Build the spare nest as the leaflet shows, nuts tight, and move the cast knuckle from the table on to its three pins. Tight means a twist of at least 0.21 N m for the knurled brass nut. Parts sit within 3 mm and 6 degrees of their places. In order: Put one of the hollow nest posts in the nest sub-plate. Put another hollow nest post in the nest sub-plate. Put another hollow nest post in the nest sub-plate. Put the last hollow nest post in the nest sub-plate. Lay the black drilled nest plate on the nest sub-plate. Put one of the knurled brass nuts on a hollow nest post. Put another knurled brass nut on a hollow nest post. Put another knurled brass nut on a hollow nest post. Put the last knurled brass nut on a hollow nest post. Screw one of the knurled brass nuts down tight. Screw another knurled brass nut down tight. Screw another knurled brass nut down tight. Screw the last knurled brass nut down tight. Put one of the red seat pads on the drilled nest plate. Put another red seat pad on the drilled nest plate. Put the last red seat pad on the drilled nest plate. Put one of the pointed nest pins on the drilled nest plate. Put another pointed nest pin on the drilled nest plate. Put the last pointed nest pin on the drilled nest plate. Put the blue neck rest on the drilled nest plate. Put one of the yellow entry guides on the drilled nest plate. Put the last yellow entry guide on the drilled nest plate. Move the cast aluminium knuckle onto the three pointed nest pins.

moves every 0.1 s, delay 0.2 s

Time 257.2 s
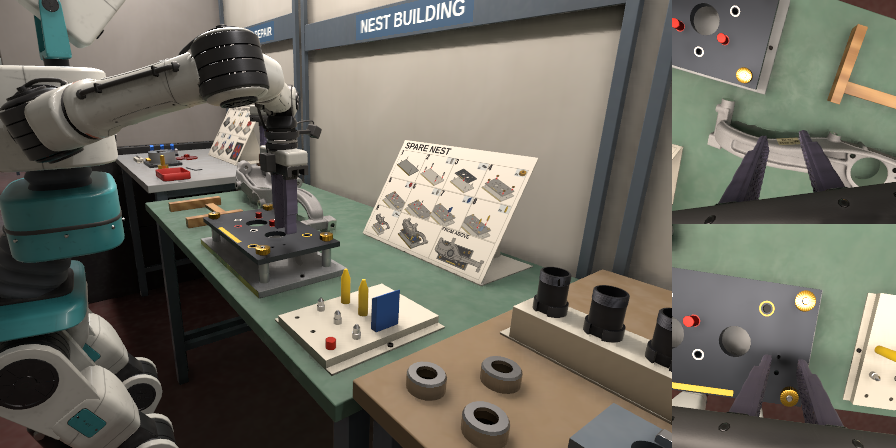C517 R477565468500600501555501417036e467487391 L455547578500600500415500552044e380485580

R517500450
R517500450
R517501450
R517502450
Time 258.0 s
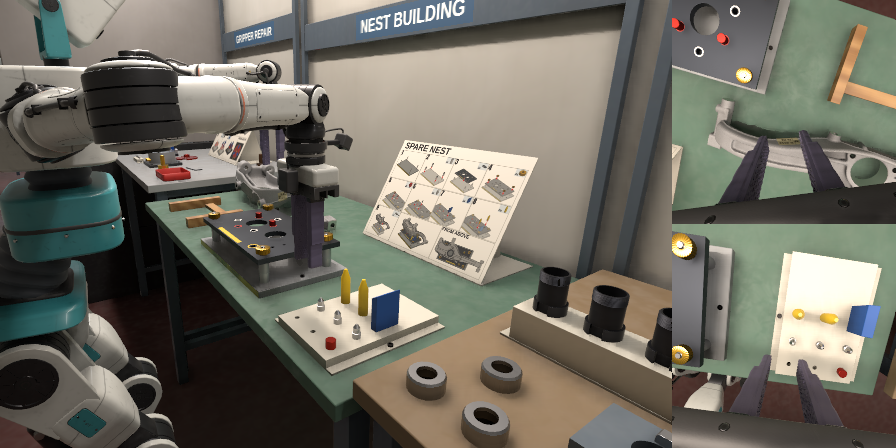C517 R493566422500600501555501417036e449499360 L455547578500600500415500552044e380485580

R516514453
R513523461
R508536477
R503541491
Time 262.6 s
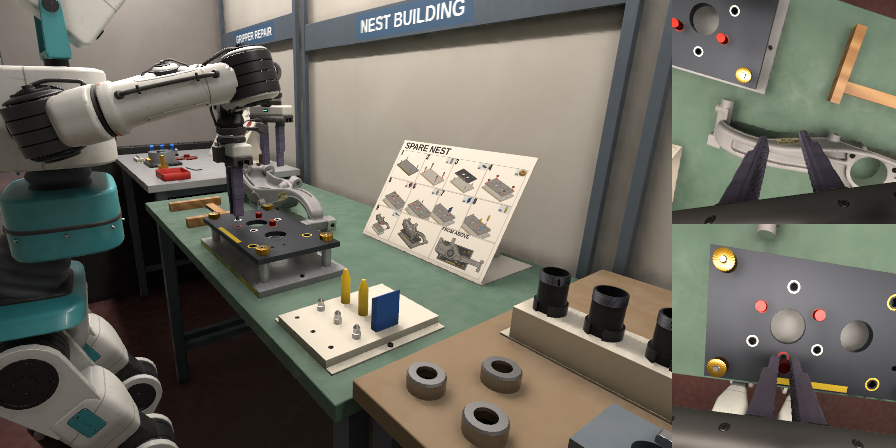C517 R441568509500600500555500417015e467488440 L455547578500600500415500552044e380485580

hold
R501504500
R500507499
R500509499
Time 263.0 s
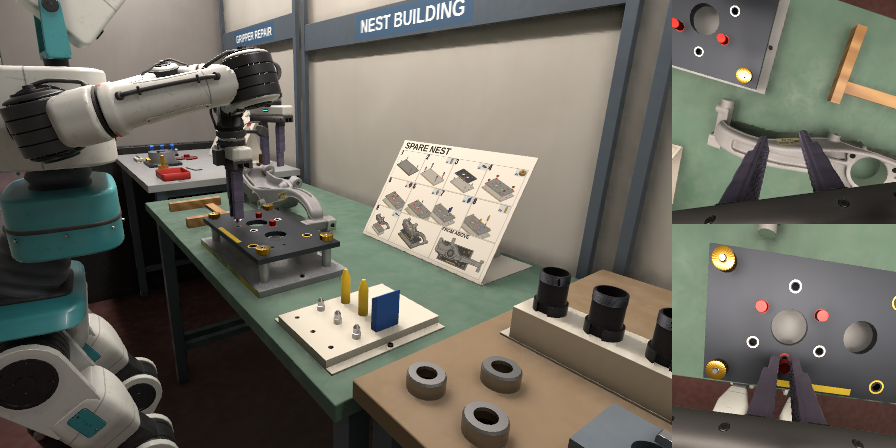C517 R441568509500600500555500417015e467488440 L455547578500600500415500552044e380485580

R500509500
R500509500
R500508500
R500505500
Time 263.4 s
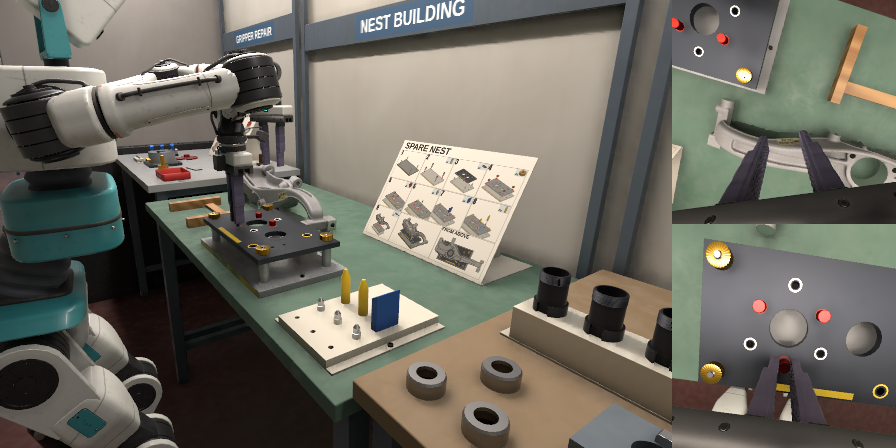C517 R441572509500600500555500417015e468490440 L455547578500600500415500552044e380485580

hold
hold
R500500500
hold
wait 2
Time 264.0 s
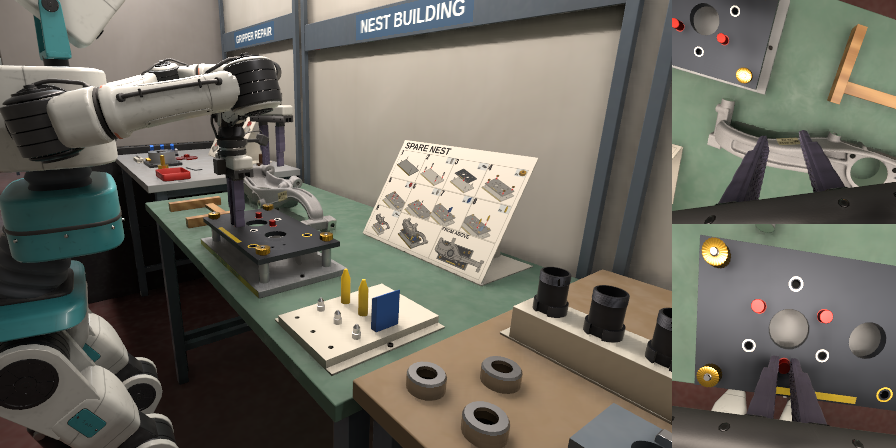C517 R441573509500600500555500417015e468491440 L455547578500600500415500552044e380485580

R500500500500500500515
hold
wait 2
R500499500500500500503
R502490498
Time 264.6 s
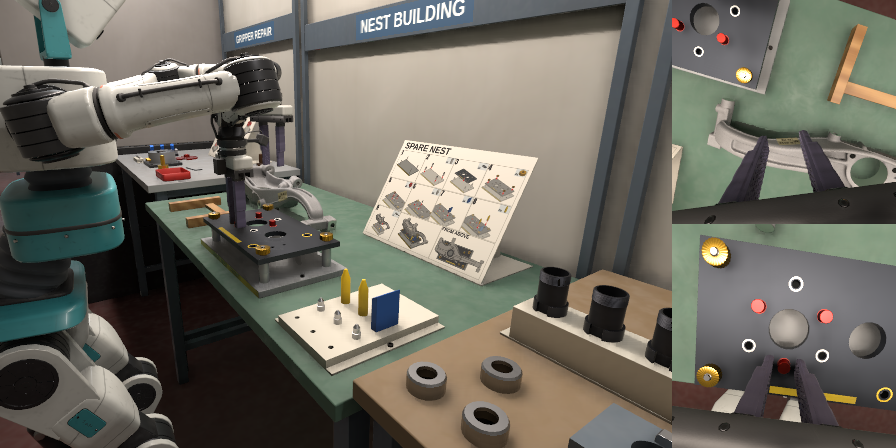C517 R441573509500600500555500417030e468491440 L455547578500600500415500552044e380485580

R504478494
R513479480
R524488464
R531495455
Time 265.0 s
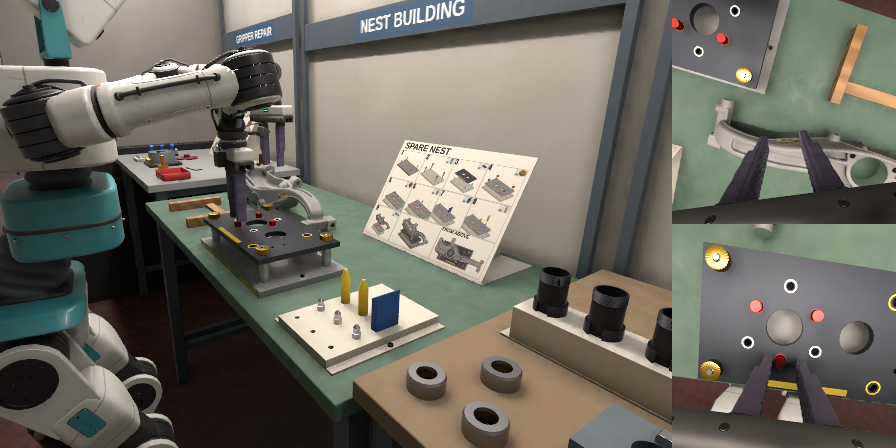C517 R444566505500600500555500417033e469488435 L455547578500600500415500552044e380485580

R531498454
R530499455
R531500455
R532500454e494504451
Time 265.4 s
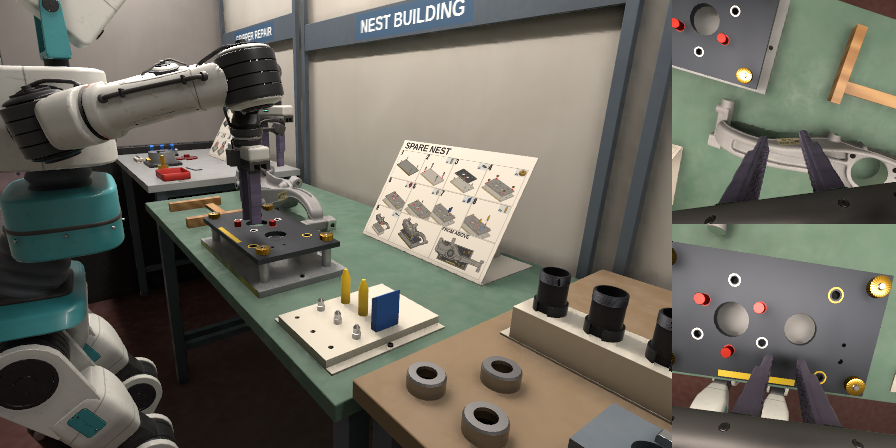C517 R457565485500600500555501417033e471489411 L455547578500600500415500552044e380485580

R532500454e490502452
R531500455
R530501455
R531501454
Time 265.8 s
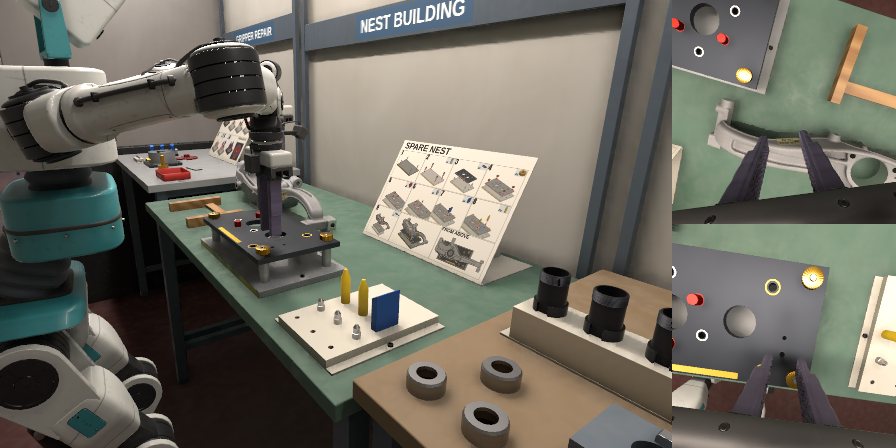C517 R473565463500600501555501417033e467491390 L455547578500600500415500552044e380485580

R531502454
R531505455
R531507456
R529513458
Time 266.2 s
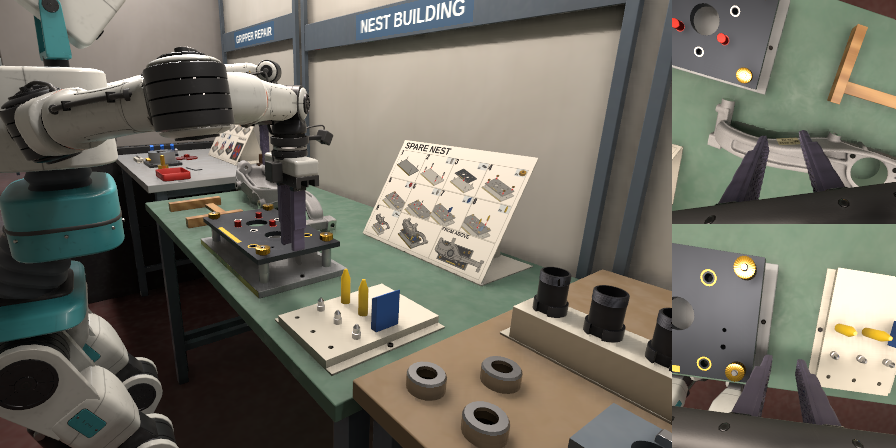C517 R485566445500600500555501417033e460496374 L455547578500600500415500552044e380485580

R527520461e488507483
R518530474e493507490
R507539490e499507498
R500538499
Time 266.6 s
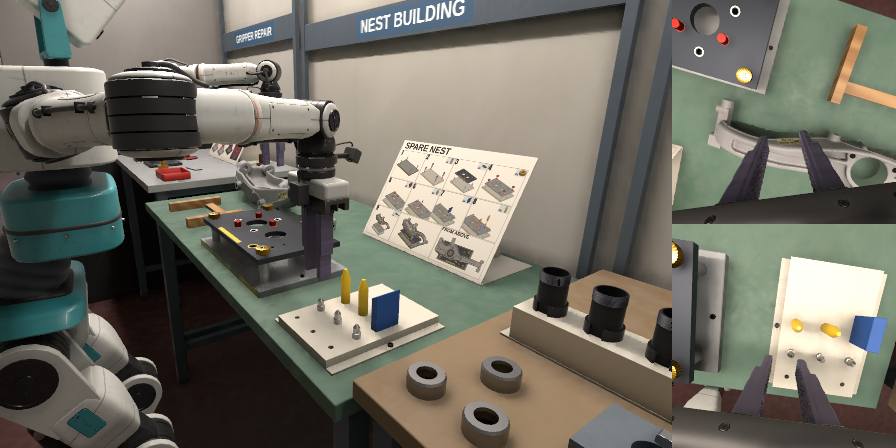C517 R496575430499600500555501417033e455499367 L455547578500600500415500552044e380485580

R500530501
R500518501
hold
hold
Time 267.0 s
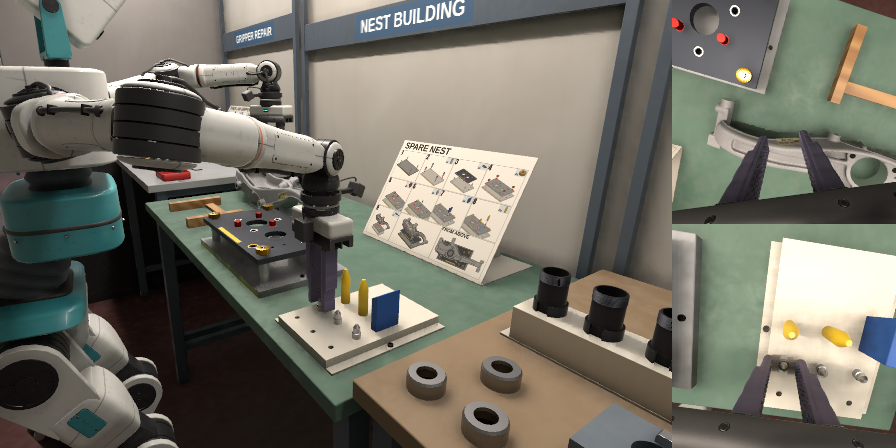C517 R496588429500600500555500417033e457502368 L455547578500600500415500552044e380485580

hold
R500500500500500500466
hold
hold
hold
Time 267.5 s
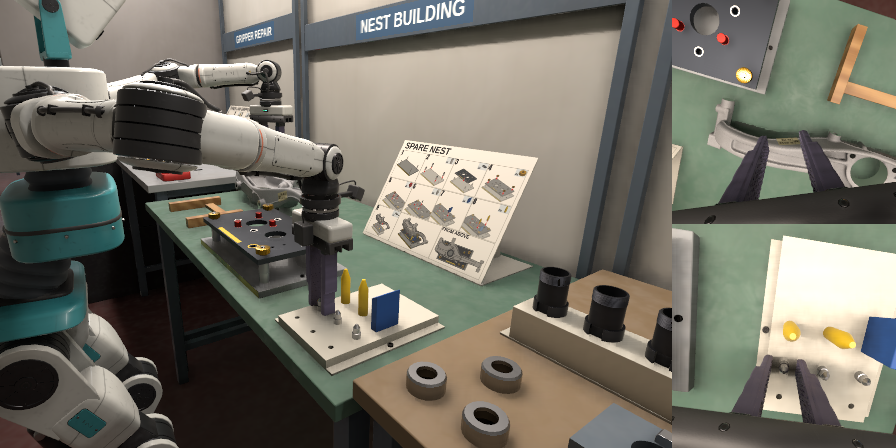C517 R496588429500600500555500417032e457502368 L455547578500600500415500552044e380485580

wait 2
R500499500
R500488500
R500473500
R498462506
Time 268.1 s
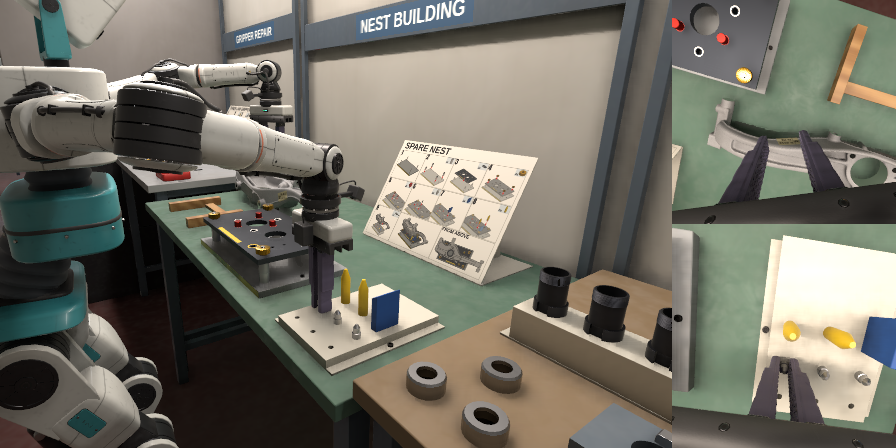C517 R496587429500600500555500417013e456502368 L455547578500600500415500552044e380485580

R495458514500500500500
R491467527
R487480540e516487524
R485489548e520487533
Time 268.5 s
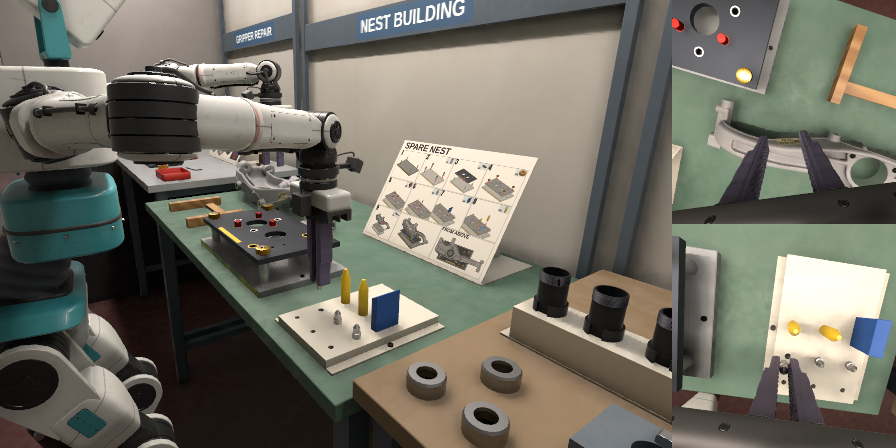C517 R494571434501600500555500417013e457498370 L455547578500600500415500552044e380485580

R484493550e519489535
R483496549e517492536
R483498549e515492538
R484499550
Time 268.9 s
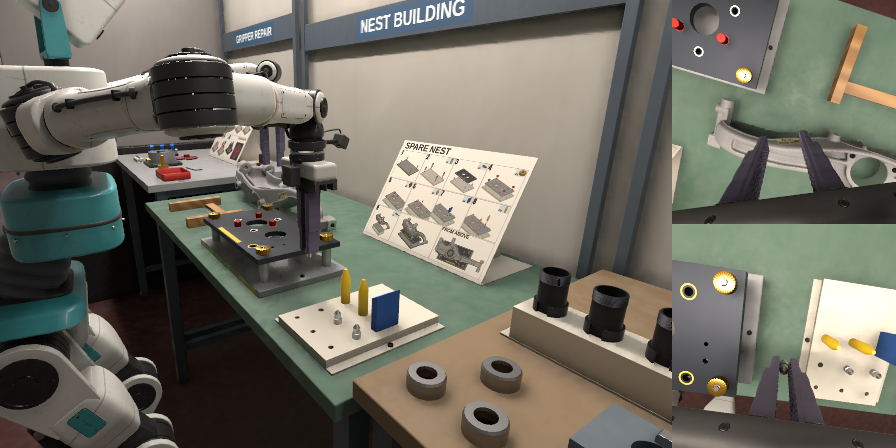C517 R488567454500600499555499417013e466493385 L455547578500600500415500552044e380485580

R484499550
R484499550
R484499550
R484500550
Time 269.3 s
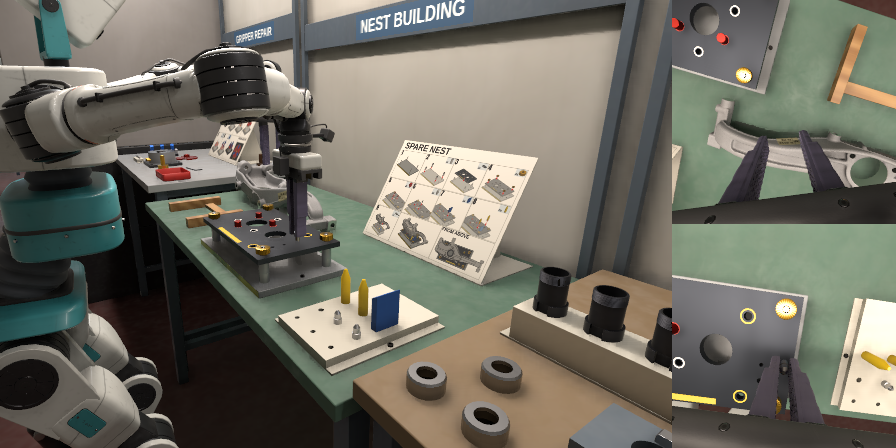C517 R480566476500600499555499417013e471491405 L455547578500600500415500552044e380485580

R484500550
R484500549
R483500549e493498547
R484500550
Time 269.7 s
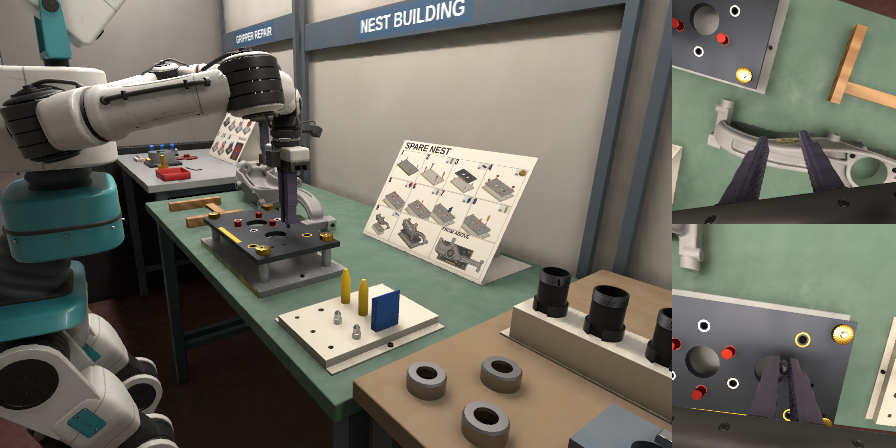C517 R473566498500600499555499417013e471491426 L455547578500600500415500552044e380485580

R485500549
R487503539
R491506527
R496505514
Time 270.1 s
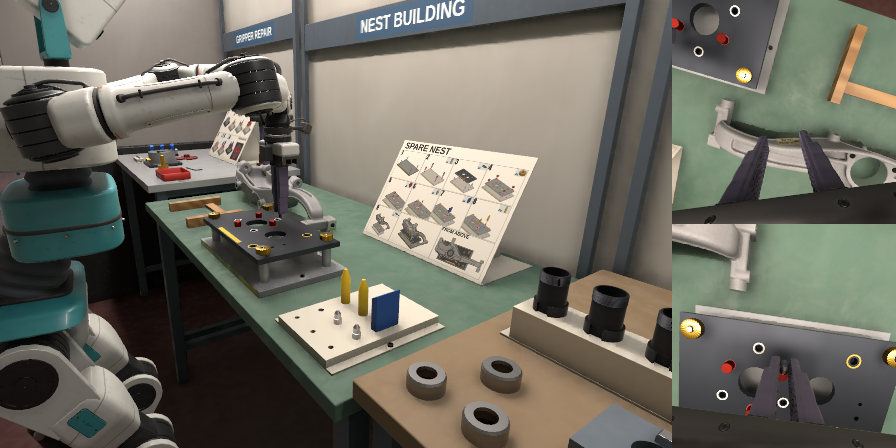C517 R466566519500600499555499417013e466492446 L455547578500600500415500552044e380485580

R499502505
hold
hold
R500504500
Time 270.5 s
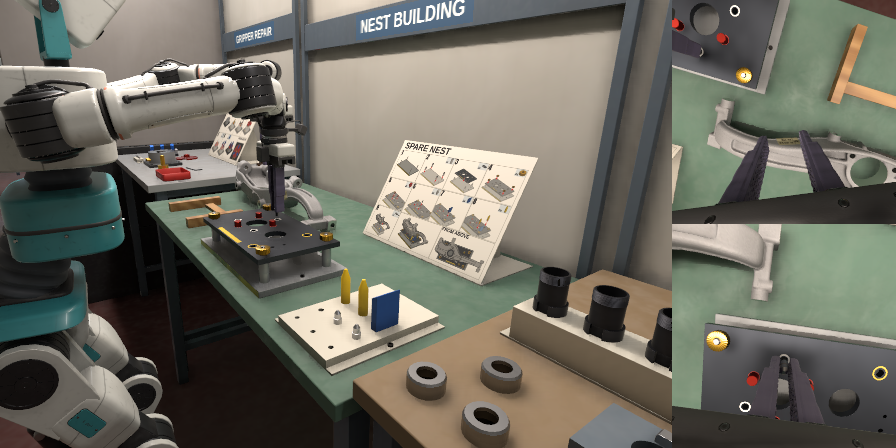C517 R464568524500600500555500417013e464493449 L455547578500600500415500552044e380485580

R500508500
R500509500
R500509500
R500509500
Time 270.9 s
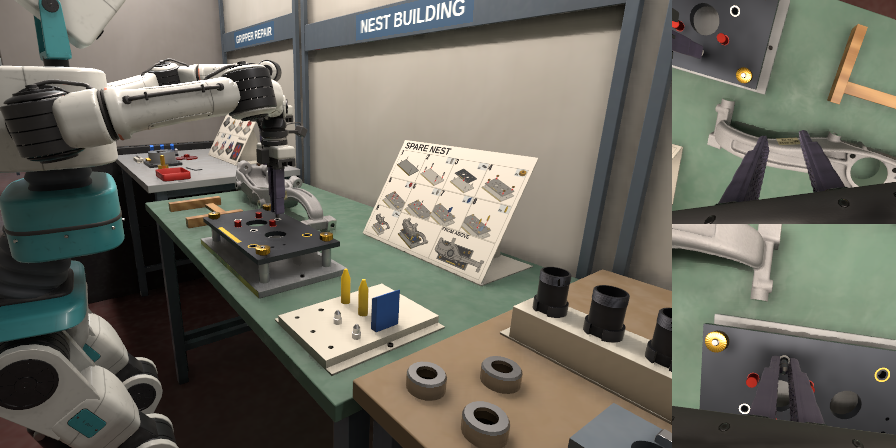C517 R464571524500600500555500417013e464494450 L455547578500600500415500552044e380485580

R500508500
R500505500
hold
hold
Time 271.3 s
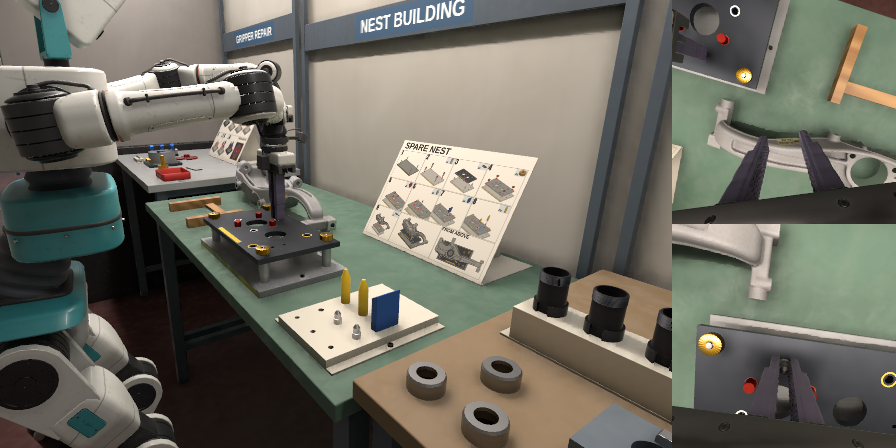C517 R464573524500600500555500417013e464495450 L455547578500600500415500552044e380485580

R500500500
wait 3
R500500500500500500515
hold
hold
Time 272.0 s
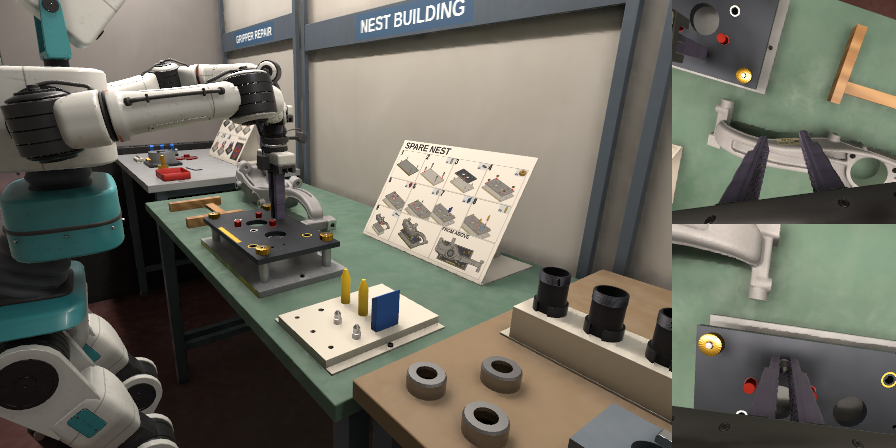C517 R464573524500600500555500417013e464495450 L455547578500600500415500552044e380485580

hold
R500499500500500500506
R500489500
R500475499
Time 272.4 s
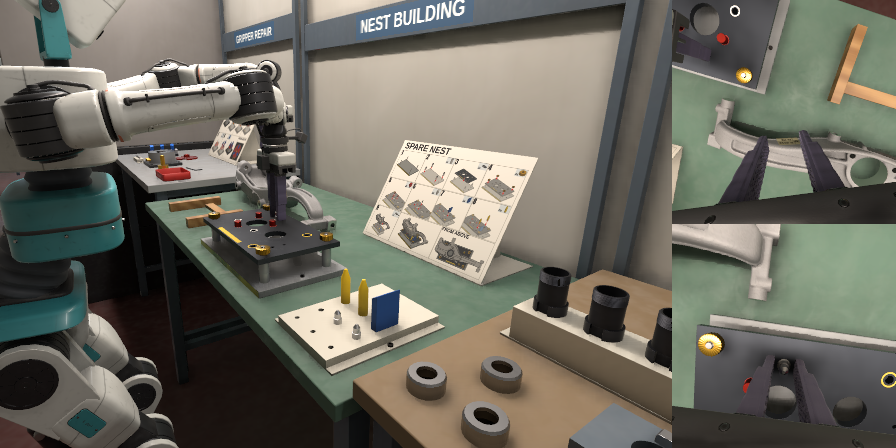C517 R464573524500600500555500417034e464495450 L455547578500600500415500552044e380485580

R506473485
R512480466
R517490454
R518496450
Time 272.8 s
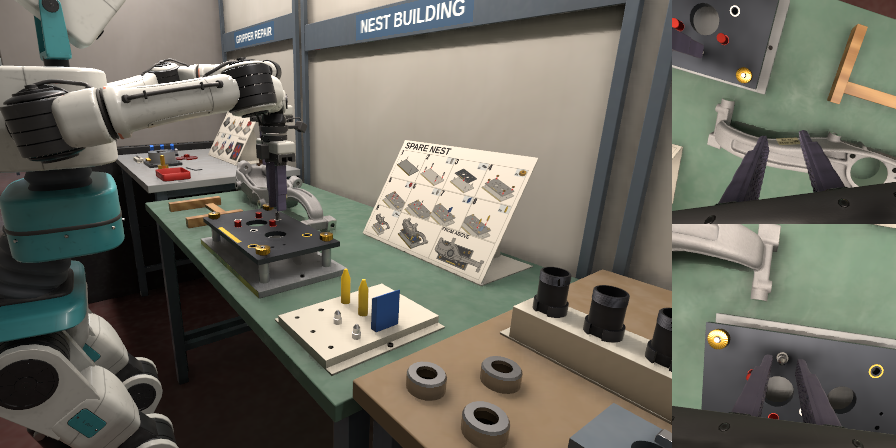C517 R466564520501600500555500417034e467490442 L455547578500600500415500552044e380485580

R518500448
R519501447
R519501447
R519500448
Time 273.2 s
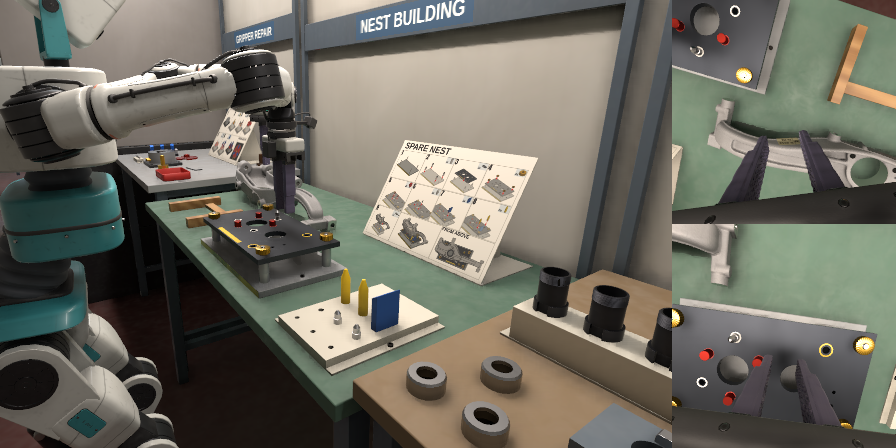C517 R474562498500600501555500417034e471490420 L455547578500600500415500552044e380485580

R519500448e495500453
R519500448
R518500448
R519500448
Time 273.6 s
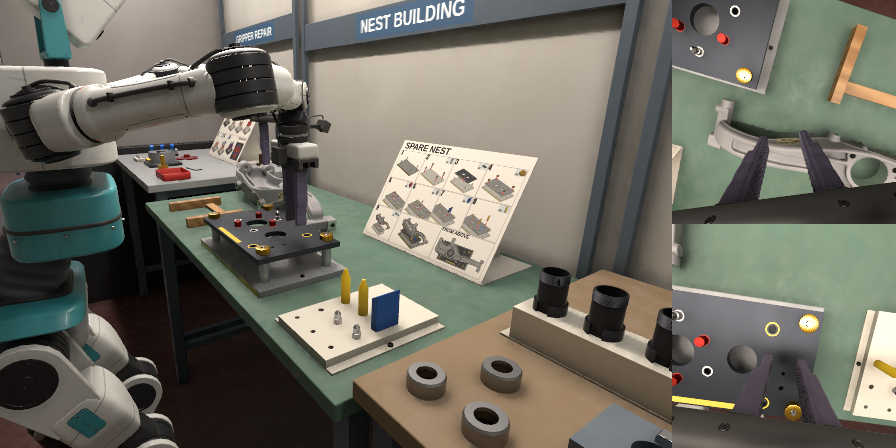C517 R482562475500600501555500417034e470491398 L455547578500600500415500552044e380485580

R519500448
R518500448
R519500448
R519500448
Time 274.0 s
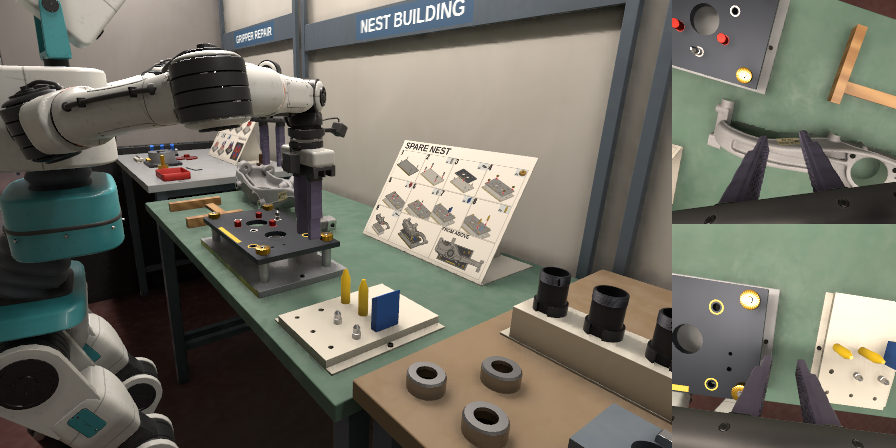C517 R492562449500600501555500417034e463494379 L455547578500600500415500552044e380485580

R519501448
R519503449e482505476
R515516457e485506481
R511532469
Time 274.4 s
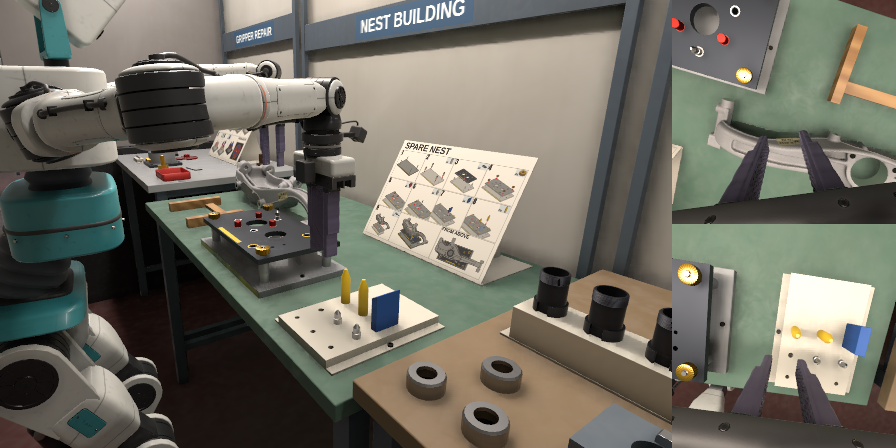C517 R499563429500600501555500417034e455498366 L455547578500600500415500552044e380485580

R506542482
R503544493
R501538499
R500530501
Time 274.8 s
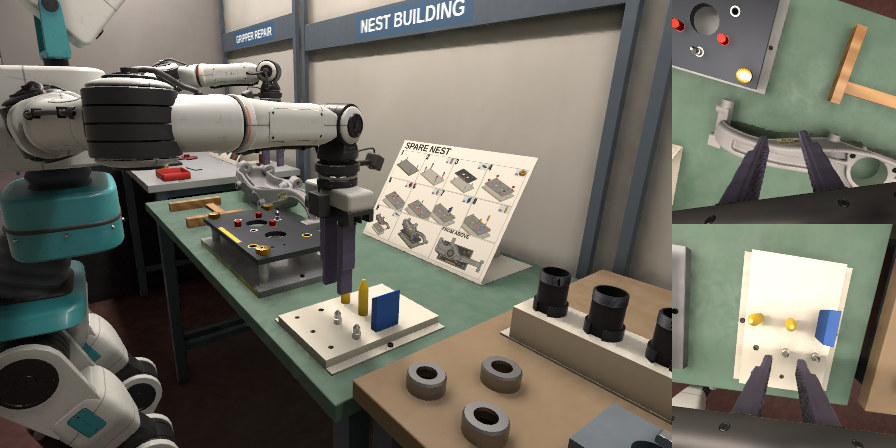C517 R503577418500600500555500417034e452502363 L455547578500600500415500552044e380485580

R500518501
hold
R500500500
hold
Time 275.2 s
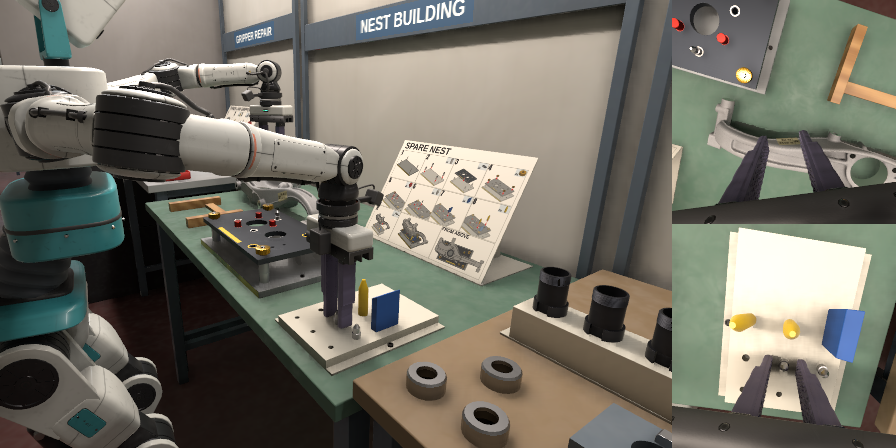C517 R503588418500600500555500417034e453504364 L455547578500600500415500552044e380485580

R500500500500500500466
hold
hold
hold
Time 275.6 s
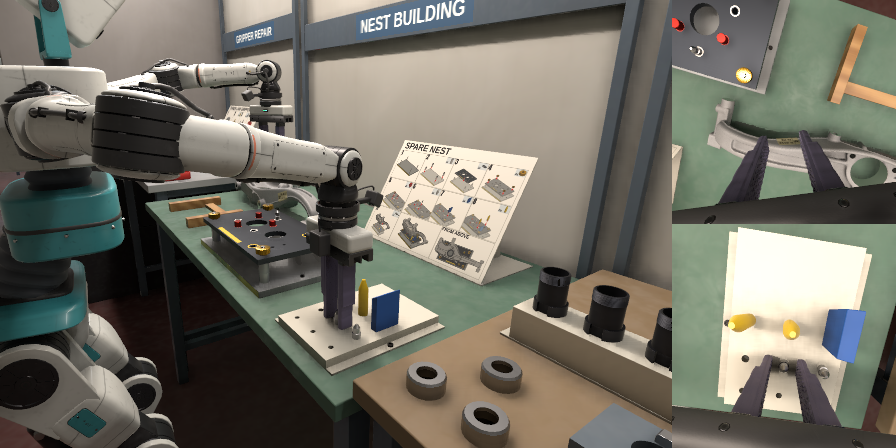C517 R503588418500600500555500417030e453504364 L455547578500600500415500552044e380485580

R500499500
R500487500
R500470501
R498458503
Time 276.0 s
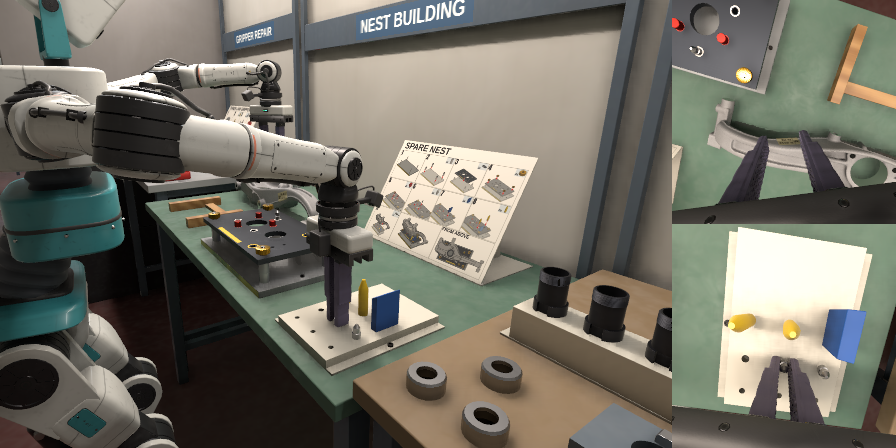C517 R503586418500600500555500417013e453503364 L455547578500600500415500552044e380485580

R495452507
R488460520e504487506
R479472534
R474483543
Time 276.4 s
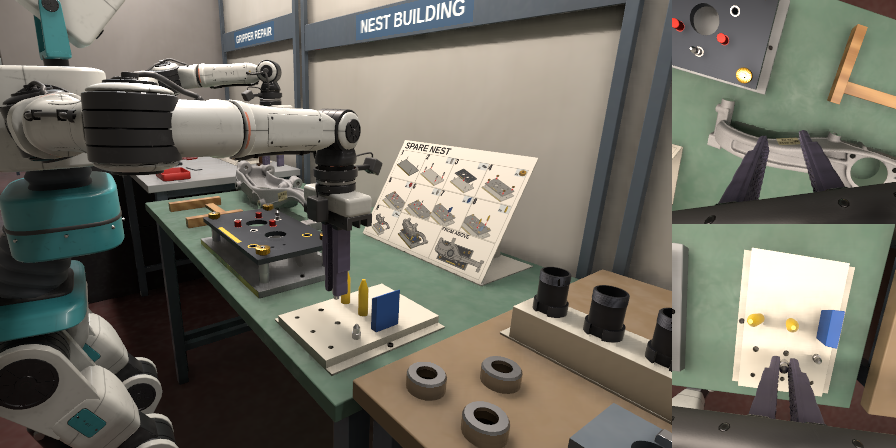C517 R502569420501600500555500417013e453499364 L455547578500600500415500552044e380485580

R472490546
R471494547
R471496547
R471497547e516489529
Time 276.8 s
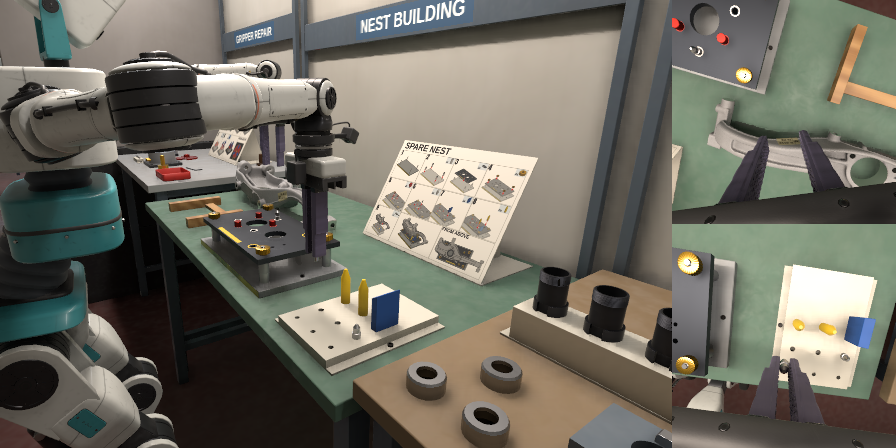C517 R490562439500600499555499417013e459495373 L455547578500600500415500552044e380485580

R471498547e516488533
R471499547e515489536
R471500547
R472500546
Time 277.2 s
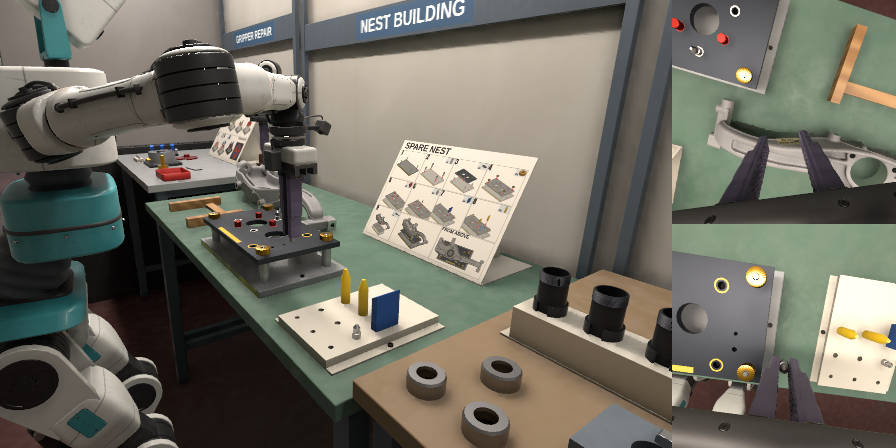C517 R477561459500600499555499417013e466490388 L455547578500600500415500552044e380485580

R472500546
R471500546
R471500547
R471501548e500493550
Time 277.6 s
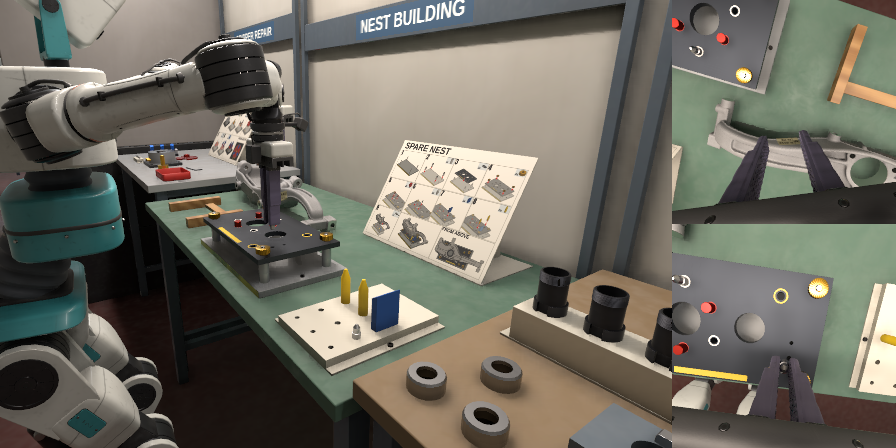C517 R465561479500600499555499417013e471488408 L455547578500600500415500552044e380485580

R471501548
R471500547
R471501546
R472502546
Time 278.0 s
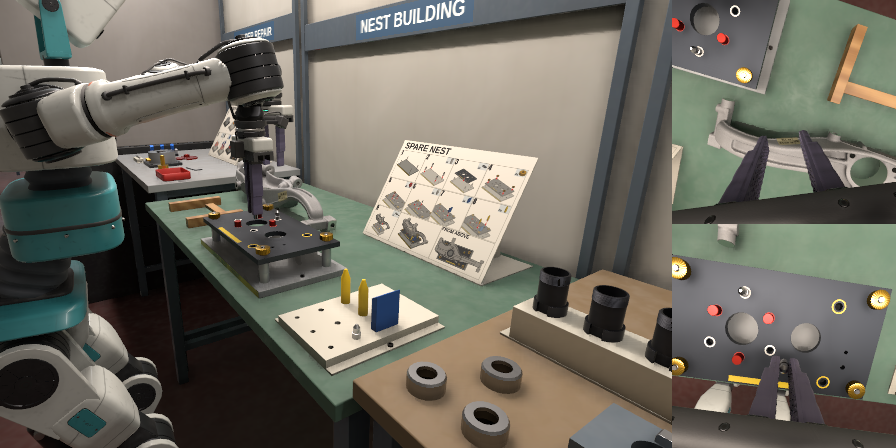C517 R452561500500600499555499417013e469486431 L455547578500600500415500552044e380485580

R473505545
R480512533
R489519518
R497515507
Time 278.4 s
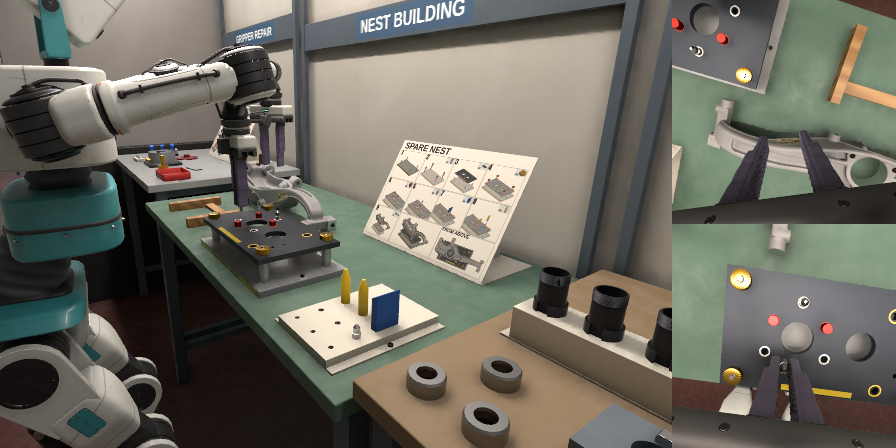C517 R439563520500600499555499417013e463488451 L455547578500600500415500552044e380485580

R500506501
hold
hold
R500503500
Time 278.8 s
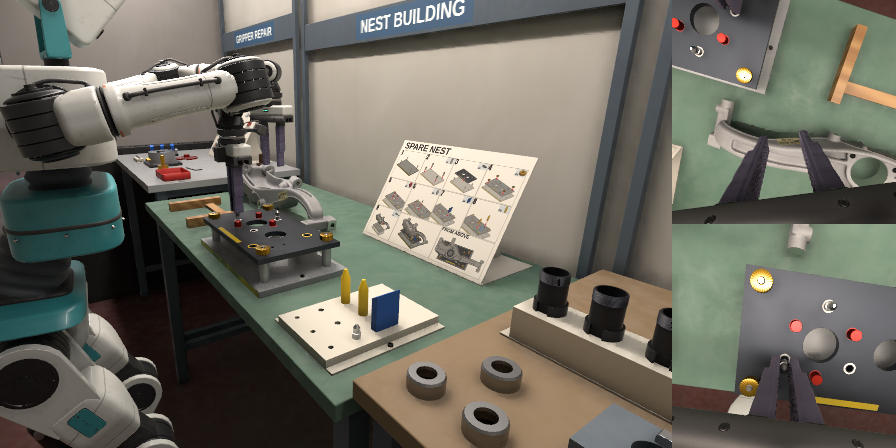C517 R438568522500600500555500417013e462490452 L455547578500600500415500552044e380485580

R500507499500499500500
R500509499
R500509500
R500509500
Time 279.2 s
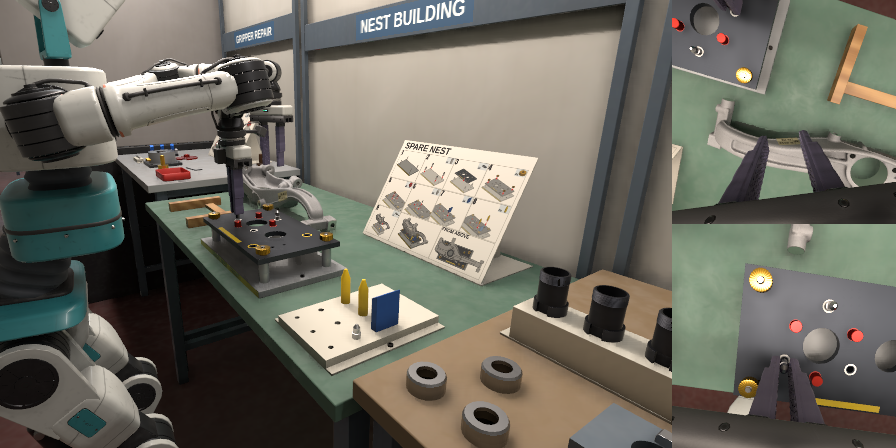C517 R438570522500600500556500417013e463491452 L455547578500600500415500552044e380485580

R500508500
R500505500
hold
hold
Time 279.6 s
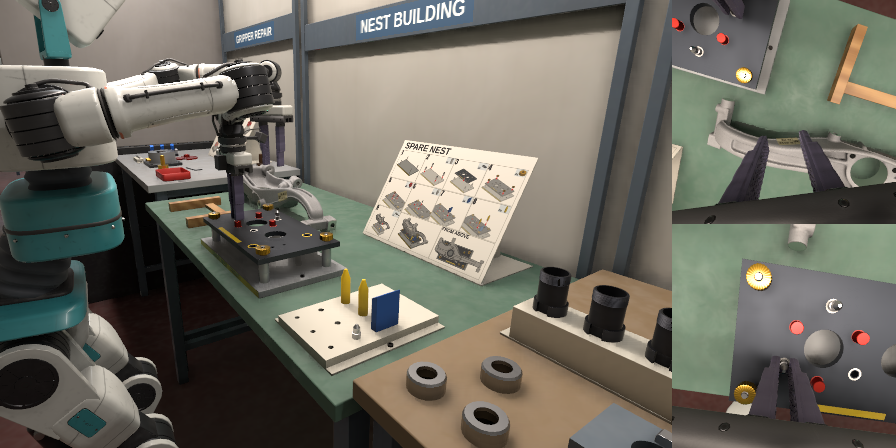C517 R438573522500600500556500417013e463492453 L455547578500600500415500552044e380485580

R500500500
hold
hold
hold
R500500500500500500515
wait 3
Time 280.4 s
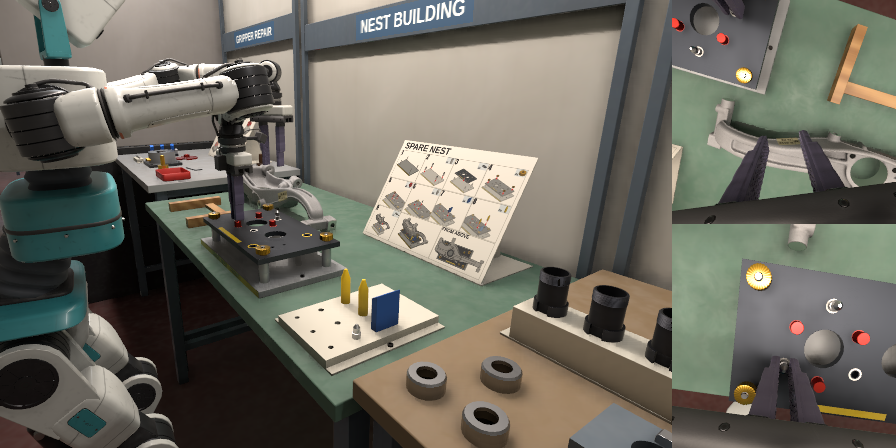C517 R438573522500600500556500417025e463492453 L455547578500600500415500552044e380485580

R500499500500500500506
R500488500
R501475499
R508473486
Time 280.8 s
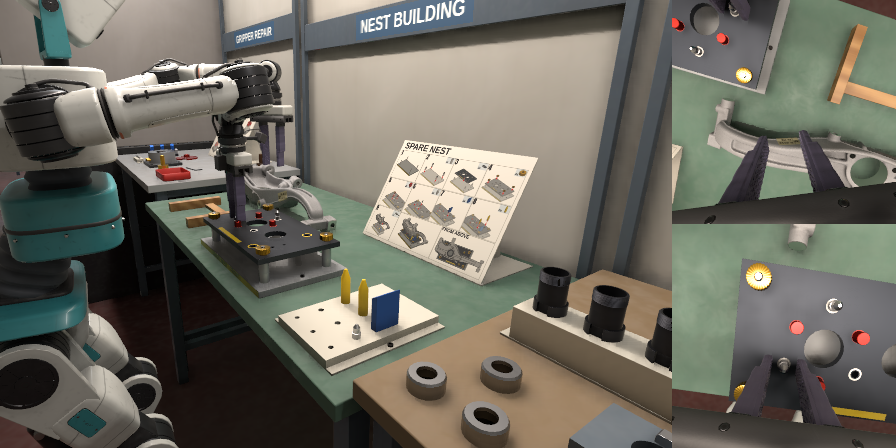C517 R438571522500600500556500417034e463492452 L455547578500600500415500552044e380485580

R518480470
R526489459
R528497454
R529500453
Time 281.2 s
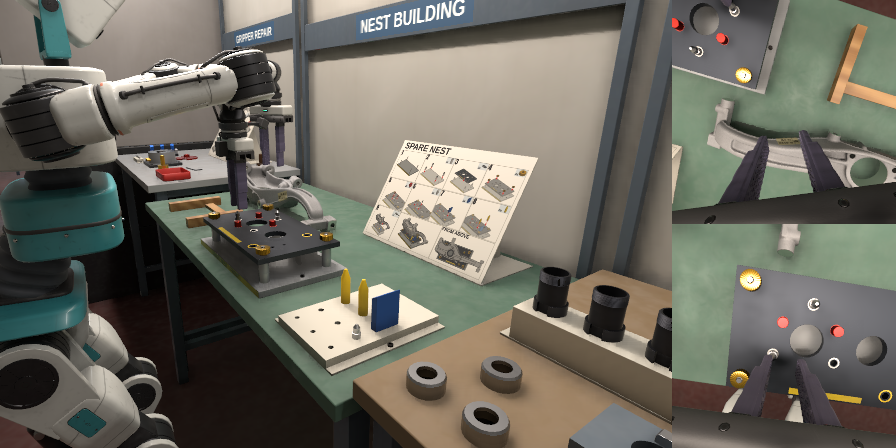C517 R443562514500600500556500417034e467487440 L455547578500600500415500552044e380485580

R529500453
R529500453
R529501453
R529500453e497502451
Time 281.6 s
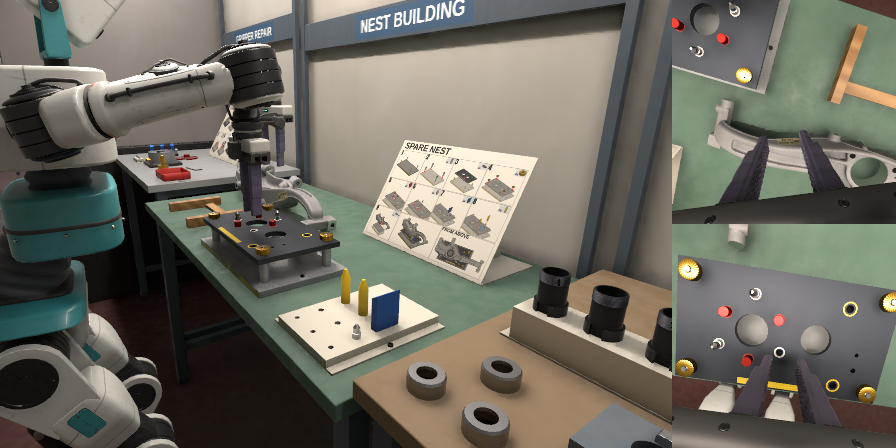C517 R456562493500600501556501417034e471488417 L455547578500600500415500552044e380485580

R529500453e493501451
R529500453
R529500453
R529500454
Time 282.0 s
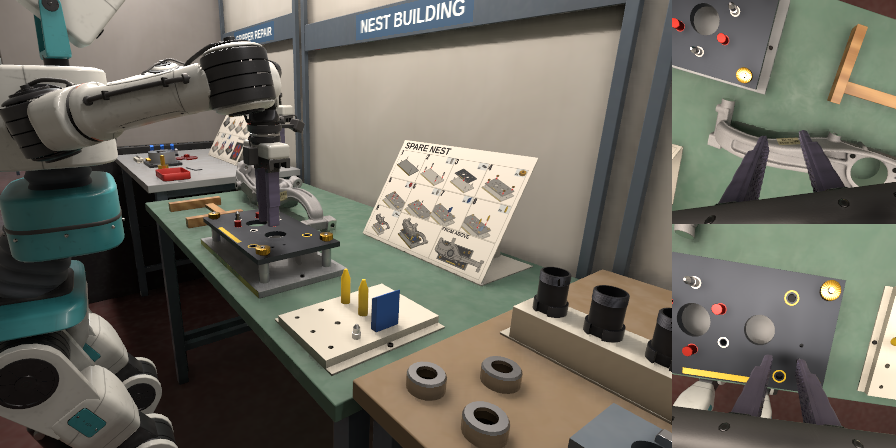C517 R469562473500600501556501417034e469490395 L455547578500600500415500552044e380485580

R529500453
R529500453
R529500453
R530500454
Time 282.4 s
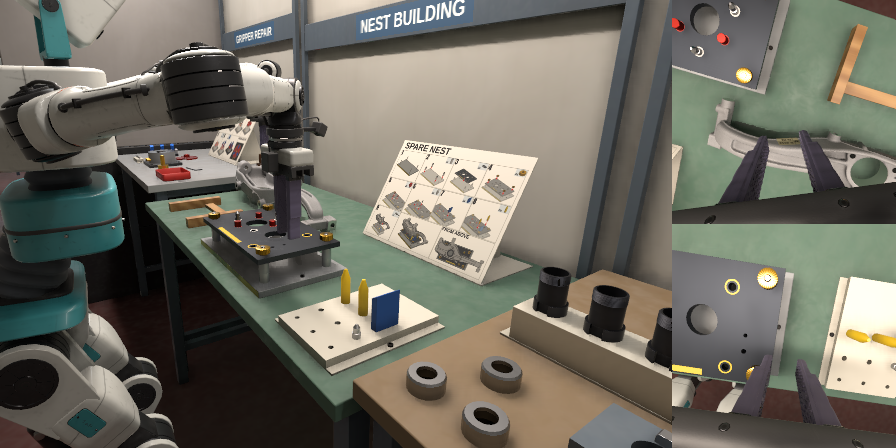C517 R482562452500600500556501417034e462494377 L455547578500600500415500552044e380485580

R529500453e484504477
R529500453e484502479
R529500453500501499500
R529501453
